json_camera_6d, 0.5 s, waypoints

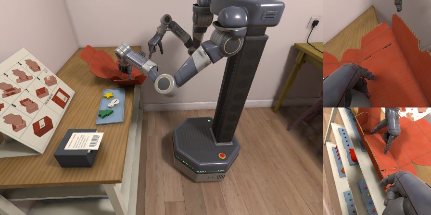R -40 -374 1251, 2 78 63, -73 44 -52, 72, tips 15 -12 123, 15 105 123, 6 44 75, -10 41 66, -21 40 59. L -202 -191 1098, 1 77 64, 24 61 -75, 72, tips 15 13 123, 15 -103 125, 7 -44 74, -10 -40 66, -21 -39 59. Base. Camera 1310, -2 -78 -63
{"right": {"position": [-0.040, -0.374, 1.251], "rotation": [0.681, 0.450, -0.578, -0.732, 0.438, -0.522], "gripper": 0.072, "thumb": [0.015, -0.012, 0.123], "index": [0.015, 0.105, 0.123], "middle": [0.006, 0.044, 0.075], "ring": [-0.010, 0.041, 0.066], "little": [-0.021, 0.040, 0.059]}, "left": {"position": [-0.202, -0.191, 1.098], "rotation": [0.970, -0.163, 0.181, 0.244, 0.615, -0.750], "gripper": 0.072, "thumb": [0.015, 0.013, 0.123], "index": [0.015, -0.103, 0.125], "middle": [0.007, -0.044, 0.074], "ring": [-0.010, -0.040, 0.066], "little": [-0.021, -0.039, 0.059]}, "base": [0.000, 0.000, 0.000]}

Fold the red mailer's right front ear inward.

{"right": {"position": [-0.083, -0.354, 1.253], "rotation": [0.692, 0.441, -0.572, -0.722, 0.443, -0.532], "gripper": 0.072, "thumb": [0.015, -0.012, 0.123], "index": [0.016, 0.105, 0.123], "middle": [0.006, 0.044, 0.075], "ring": [-0.010, 0.041, 0.066], "little": [-0.022, 0.040, 0.059]}, "left": {"position": [-0.201, -0.182, 1.102], "rotation": [0.970, -0.165, 0.177, 0.241, 0.605, -0.759], "gripper": 0.056, "thumb": [0.015, 0.002, 0.126], "index": [0.016, -0.091, 0.127], "middle": [0.007, -0.044, 0.074], "ring": [-0.010, -0.040, 0.065], "little": [-0.021, -0.040, 0.059]}, "base": [0.000, 0.000, 0.000]}
